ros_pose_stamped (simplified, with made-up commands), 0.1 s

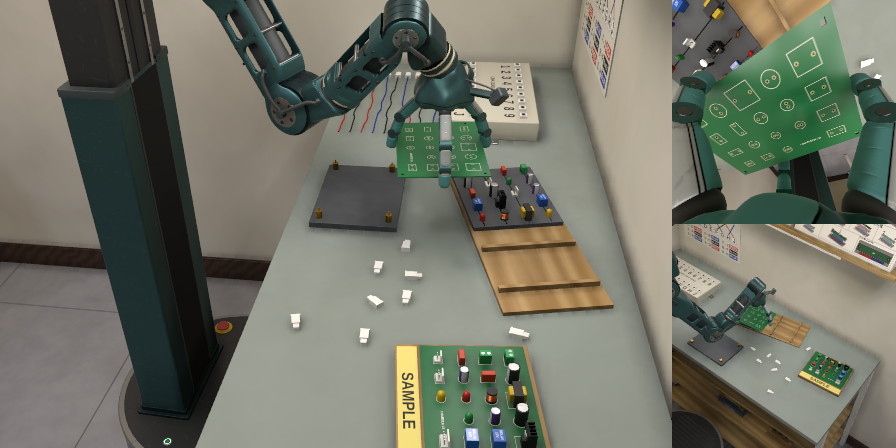R 491 -103 164, 0 0 -100, -78 -62 0, 148, tips 0 -89 149, 73 42 151, -79 45 148. Base. Camera 546 -1153 715, -18 82 -55, 98 20 -4
pose: {position: {x: 0.4905, y: -0.1031, z: 0.1638}, orientation: {x: 0.900, y: -0.436, z: 0.001, w: 0.001}}
gripper: {position: 0.1478}
thumb: {thumb_x: 0.0000, thumb_y: -0.0893, thumb_z: 0.1493}
index: {index_x: 0.0734, index_y: 0.0424, index_z: 0.1508}
middle: {middle_x: -0.0786, middle_y: 0.0454, middle_z: 0.1484}
base: {forward: 0.0000, left: 0.0000, turn_left: 0.000}

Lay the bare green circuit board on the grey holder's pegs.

pose: {position: {x: 0.4439, y: -0.0773, z: 0.1587}, orientation: {x: 0.892, y: -0.451, z: -0.003, w: 0.001}}
gripper: {position: 0.1444}
thumb: {thumb_x: -0.0020, thumb_y: -0.0773, thumb_z: 0.1533}
index: {index_x: 0.0682, index_y: 0.0373, index_z: 0.1529}
middle: {middle_x: -0.0666, middle_y: 0.0304, middle_z: 0.1544}
